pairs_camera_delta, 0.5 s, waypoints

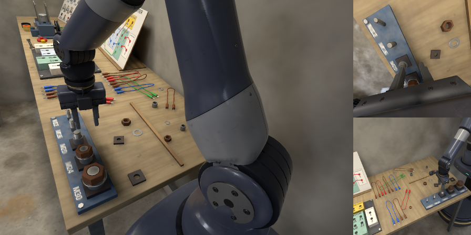R -266 15 571, -15 79 60, 88 -17 45, 39. Base. Camera 483, 15 -79 -59

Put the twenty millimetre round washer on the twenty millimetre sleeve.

position x=+120 y=+8 z=+102 rotation rx=+0.0 ry=+0.1 rz=+0.0 grip=+12 | base forward=+0 left=+0 turn_left=+0.0
